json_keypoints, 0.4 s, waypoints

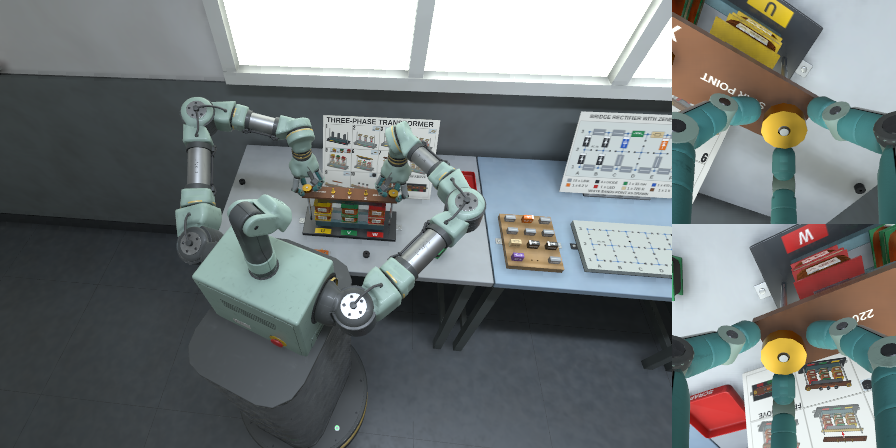R 536 -138 194, 0 0 -100, 55 83 0, 38, tips 0 -27 146, 23 13 147, -24 13 146. L 442 136 194, 0 0 -100, -99 17 0, 38, tips 0 27 146, 23 -13 146, -23 -14 146. Base. Camera -287 -358 1175, 52 28 -81, 43 -90 -3
{"right": {"points": [535.6, -137.9, 313.7, 519.7, -162.2, 193.7, 551.6, -113.9, 193.6], "thumb": [0.0, -27.1, 146.2], "index": [23.0, 13.0, 146.5], "middle": [-23.8, 13.5, 146.4]}, "left": {"points": [441.8, 135.8, 314.4, 413.3, 140.5, 194.3, 470.5, 130.9, 194.4], "thumb": [0.0, 27.1, 146.4], "index": [23.3, -13.3, 146.2], "middle": [-23.3, -13.7, 146.4]}, "base": [0.0, 0.0, 0.000]}

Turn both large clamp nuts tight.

{"right": {"points": [534.2, -137.7, 314.6, 548.4, -164.0, 194.7, 522.0, -111.7, 194.4], "thumb": [0.0, -27.2, 146.2], "index": [23.2, 13.0, 146.6], "middle": [-23.9, 13.7, 146.3]}, "left": {"points": [442.0, 135.7, 314.3, 423.4, 113.4, 194.3, 460.4, 158.0, 194.3], "thumb": [0.0, 26.9, 146.4], "index": [23.5, -13.3, 146.2], "middle": [-23.4, -13.8, 146.4]}}
